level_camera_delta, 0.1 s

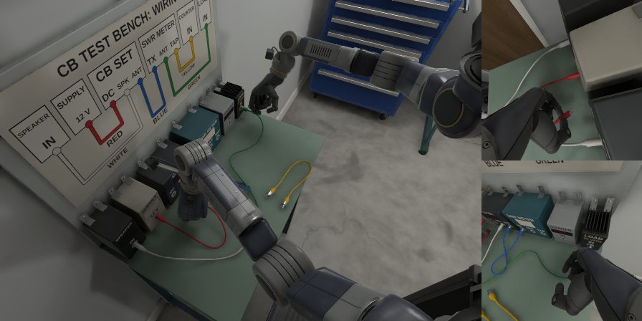R 77 653 681, 10 69 -71, -81 47 35, 12, tips 18 28 106, 17 66 108, 7 44 74, -10 40 66, -21 39 60. L -145 715 379, -1 87 49, 18 -48 86, 0, tips 21 -36 106, 19 -55 108, 7 -46 62, -10 -43 55, -22 -42 51. Base. Camera 1602, 0 80 60, 100 1 0

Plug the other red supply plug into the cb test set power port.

R500500500500500500501t500500500m500499500r500500500l500500500 L498499500504516507501t499490495i502511493m500500500r500499500l500500500 B500500500
